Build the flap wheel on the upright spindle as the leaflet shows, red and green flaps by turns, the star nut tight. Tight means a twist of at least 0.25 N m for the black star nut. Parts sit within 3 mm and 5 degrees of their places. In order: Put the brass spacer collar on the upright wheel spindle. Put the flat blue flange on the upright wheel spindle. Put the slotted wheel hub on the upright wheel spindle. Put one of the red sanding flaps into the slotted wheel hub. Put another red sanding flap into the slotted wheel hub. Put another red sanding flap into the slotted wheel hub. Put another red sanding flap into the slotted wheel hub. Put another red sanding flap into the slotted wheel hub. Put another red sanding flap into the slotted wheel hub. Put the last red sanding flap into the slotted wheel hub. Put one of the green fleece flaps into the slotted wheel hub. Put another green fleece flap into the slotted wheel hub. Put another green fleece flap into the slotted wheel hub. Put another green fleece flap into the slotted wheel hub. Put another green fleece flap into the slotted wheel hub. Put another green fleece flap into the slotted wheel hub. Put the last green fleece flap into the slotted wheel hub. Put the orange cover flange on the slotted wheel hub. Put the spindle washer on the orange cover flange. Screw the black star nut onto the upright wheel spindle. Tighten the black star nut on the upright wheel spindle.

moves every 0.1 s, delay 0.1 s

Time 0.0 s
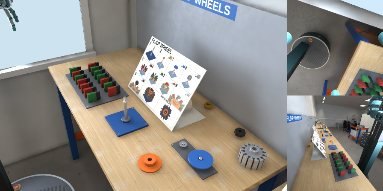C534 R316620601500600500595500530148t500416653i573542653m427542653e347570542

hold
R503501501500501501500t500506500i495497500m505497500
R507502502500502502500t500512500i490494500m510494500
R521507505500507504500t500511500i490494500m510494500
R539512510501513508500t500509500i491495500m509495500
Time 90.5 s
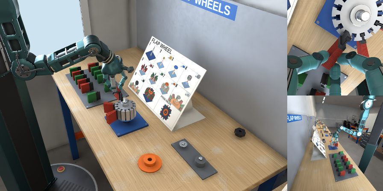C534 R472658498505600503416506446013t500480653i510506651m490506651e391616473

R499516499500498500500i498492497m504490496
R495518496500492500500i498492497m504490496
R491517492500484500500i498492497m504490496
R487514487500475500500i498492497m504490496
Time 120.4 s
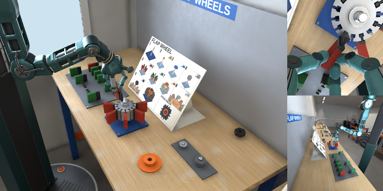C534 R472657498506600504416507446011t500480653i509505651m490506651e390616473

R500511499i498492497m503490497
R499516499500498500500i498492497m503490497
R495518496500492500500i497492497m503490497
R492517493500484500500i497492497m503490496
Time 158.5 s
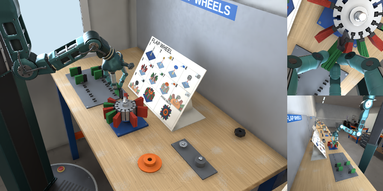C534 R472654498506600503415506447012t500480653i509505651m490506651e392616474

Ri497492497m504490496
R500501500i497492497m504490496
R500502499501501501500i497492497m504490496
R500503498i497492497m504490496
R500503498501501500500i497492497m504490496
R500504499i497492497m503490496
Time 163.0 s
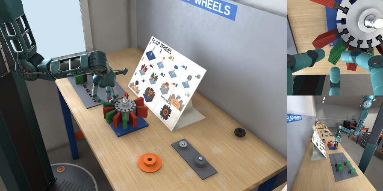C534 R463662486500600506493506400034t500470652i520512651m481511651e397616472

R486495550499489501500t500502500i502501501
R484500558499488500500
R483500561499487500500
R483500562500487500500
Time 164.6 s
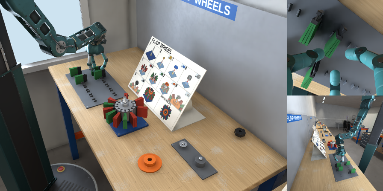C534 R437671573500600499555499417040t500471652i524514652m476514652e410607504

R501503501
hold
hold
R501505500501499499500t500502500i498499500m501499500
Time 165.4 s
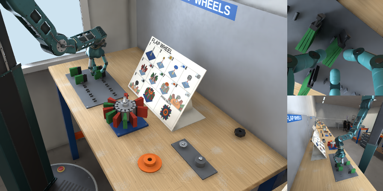C534 R438676574501600500556500417033t500475652i521512652m478512652e411607505

R500504500t500505500i496498500m505497500
Rt500505500i496497500m505497500
Rt500505500i496497500m504497500
Rt500501500i495497500m505497500
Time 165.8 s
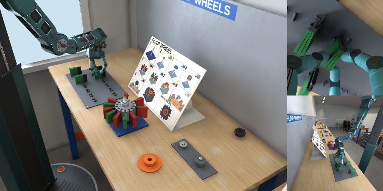C534 R438678574501600500556500417023t500480653i517510653m483510653e411606506

Rt500499500i500500499m505497500
Rm506497499
Rm506496499
R500499500t500504498i498499499m503498498
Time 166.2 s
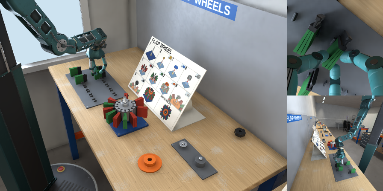C534 R438678574501600500556500417020t500478653i516509652m487507653e411606506

R500497499t500509497i492496497m507496496
R501492498t500512495i487493495m511493493
R502486495500502500500t500513494i488493494m513492492
R507473485500509500500i492495495
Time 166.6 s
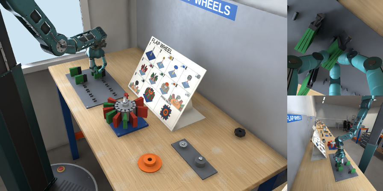C534 R438675574501600500556500417013t500480653i511506650m490506652e411607505

R512461472500517500500i492495495
R518455457501526501500
R522457447501532501500
R525469441501536500500
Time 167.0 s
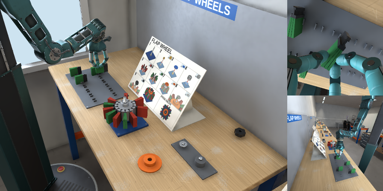C534 R444660561500600502531502405011t500479653i509505649m491505651e407611495

R526482440500537500500
R526493440500537500500
R526498441500537500500
R526501441501536499500
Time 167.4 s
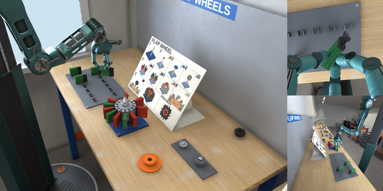C534 R455653536501600503480503402011t500479653i509505649m491505651e401615482

R526501440500536499500
R526501440500536499500
R525500443500535499500
R522500451500531499500
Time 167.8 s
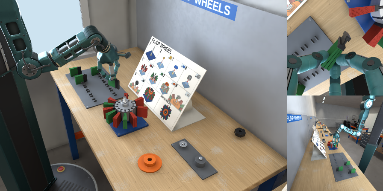C534 R466653512503600504434505425011t500479653i509505649m491505651e394616475

R517501462499524499500
R510502476499515499500
R505502489
R502502497499502499500
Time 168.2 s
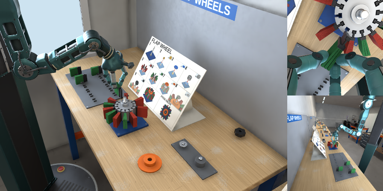C534 R472653499505600503415506447011t500479653i509505649m491505651e393616474

hold
hold
R500501500
hold
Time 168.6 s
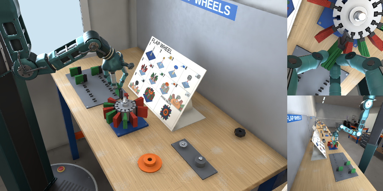C534 R472653498506600503415506448011t500479653i509505649m491505651e392616474

hold
hold
R499501499499499499500
R499502499498498498500
R499503499
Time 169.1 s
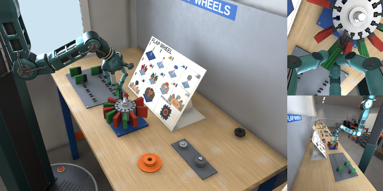C534 R472654498507600502415506447011t500479653i509505649m491505651e392616474

R499503499
R500504499
R500505500
R500505500
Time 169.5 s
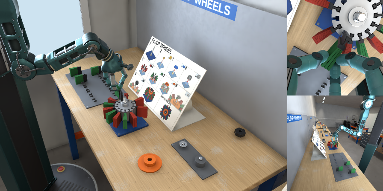C534 R472656498507600501416507446011t500479653i509505649m491505651e391616473

R500504500
hold
hold
hold
R500502501
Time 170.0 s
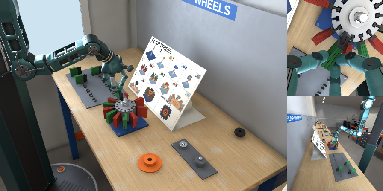C534 R472657498507600501416507446011t500479653i509505649m491505651e390616473

R500505501500500499500
R499508500500499499500
R498511499500497499500
R495512496500491500500
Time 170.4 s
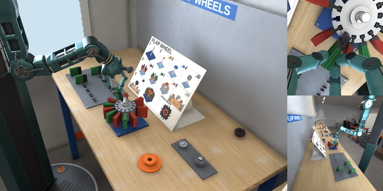C534 R472659498508600501417507445011t500479653i509505649m492505651e389616473

R491512492500484500500
R487509487500475500500
R484507481500467501500
R486503478500463500500
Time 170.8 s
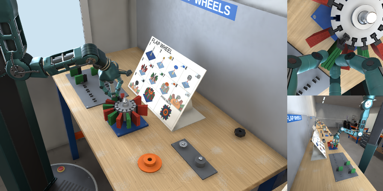C534 R468664494508600503434508425010t500478653i508504649m492505651e387616473

R489501477500463500500t500514494i495497497
R492500477500465500500
R496500478500468501500
R498501484500478501500
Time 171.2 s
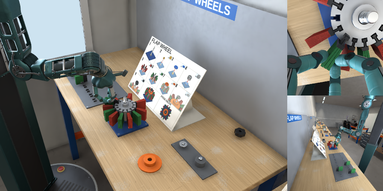C534 R463664485506600507480508402010t500478653i507504649m492505651e391616473

R499503491499488501500
R500506498499497500500
R500508501499502500500
R500506502
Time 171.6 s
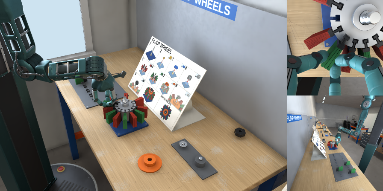C534 R463666482504600508495508400010t500478653i508504649m492505651e396616472

hold
Ri496497498m509493494
R500500500i496497498m509493494
Rt500511496i497497499m507495496
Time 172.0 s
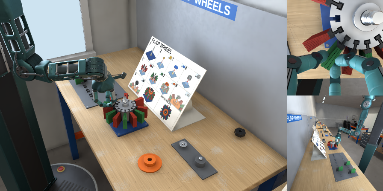C534 R463667482504600507494507400010t500478653i508504649m492505651e395616472

Rt500504499i499499499m502498499
R500500501t500499500i500500499m499500500
R500500502i501501500m499501500
R500499502t500499499i502501500m498501500
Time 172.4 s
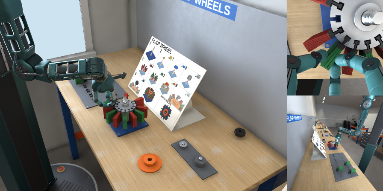C534 R463667483504600507494507400012t500476654i508505649m491505651e395616472

R500494502t500498499i503502500m498501500
R499489503t500495499i508504501m493504500
R497483509500498500500t500492499i514508502m487508501
R493482518500496501500t500495500i513508503m488507501
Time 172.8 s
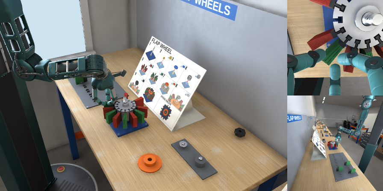C534 R463664484504600507494507400022t500472653i513508649m487508651e395616472

R487487533499492501500t500499500i508505502m491505501
R481495546499489501500t500503500
R477499554499488501500i501501501
R473500558499488501500
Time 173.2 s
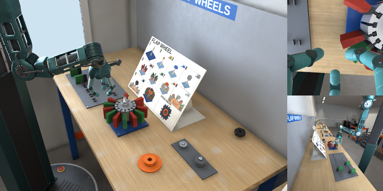C534 R457659499502600506506506400040t500471652i524514652m476514652e392616473

R470500559499487500500
R468500559500487500500
R466500557500487501500
R464500556500487501500
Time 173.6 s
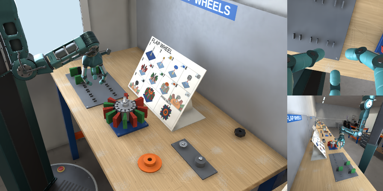C534 R444659522501600503524503403040t500471652i524514652m476514652e390616473

R463501554500487501500
R462501553500487501500
R462506550500487501500
R463513547499488500500
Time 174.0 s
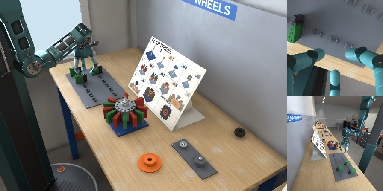C534 R428660544500600502542501409040t500472652i524514652m476514652e393616477

R467523539499489500500
R473530532500491500500
R483527520501494501500
R492519510501497501500
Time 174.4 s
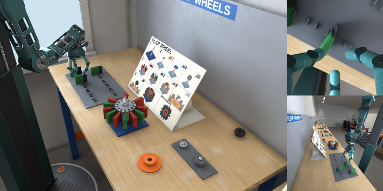C534 R415670559500600499554499416040t500472652i524514652m476514652e395615484

R498510503
hold
hold
hold
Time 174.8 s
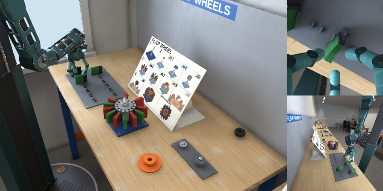C534 R413673560500600500556500417040t500472652i524514652m476514652e395615486

R500505500500499500500t500503500i498499500m502499500
R501509500500499499500t500505500i496498500m504498500
R501510500t500505500i496497500
R500509500t500505500i496497500m504498500
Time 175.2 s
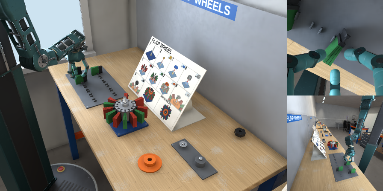C534 R414675561500600500556500417034t500475652i522513653m478513652e396615486

R500506500t500505500i496497500m504498500
R500503501t500505500i496497500m504498500
Rt500505500i495497500m504498500
R500501500t500500499i495497500m504498500
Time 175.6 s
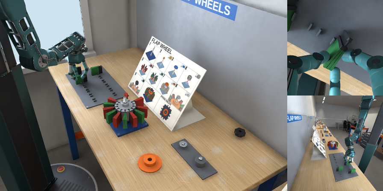C534 R414678561500600500556500417024t500481653i517510653m482510652e396615486

Rt500502499i497498499m503499499
Rt500507497i493496496m507496496
Rt500512495i489494493m510494494
Rt500512494m511493494
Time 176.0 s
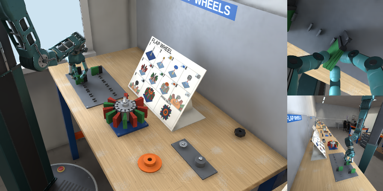C534 R414678561500600500556500417018t500481652i514508652m485509651e396615486

R500498500t500513495i491494495m510494495
R500496499t500512495i492495496m508494496
R501492498i493495496m507494496
R504486496500502500500i493494496m507494496
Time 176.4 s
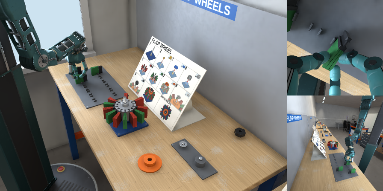C534 R414677561500600500556500417016t500481652i512507651m487508651e396615486

R512473487500509500500i493494496m507494496
R521460476500517501500i494494496m507493496
R532454465501526501500i494494496m506493496
R540457456501532500500i494494496m506493496
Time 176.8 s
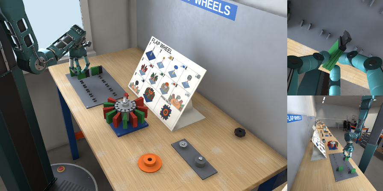C534 R420664554500600501542501409015t500481652i512507651m487508651e394615482

R543469452501536500500i495494496m506493496
R544483451500537500500i495493496m506492496
R544494451500536500500t500513494i495493497m505492496
R545498451500536499500i496493497m505492496
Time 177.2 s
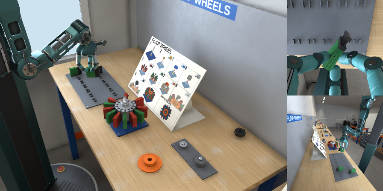C534 R438653535500600503493503400015t500481652i512507650m487508651e390616474

R545500451500537498500i496493497m505492496
R545500451500537498500i496493497m505492496
R544501451500536499500i496493497m504492496
R543501453500535499500i496493497m504491497
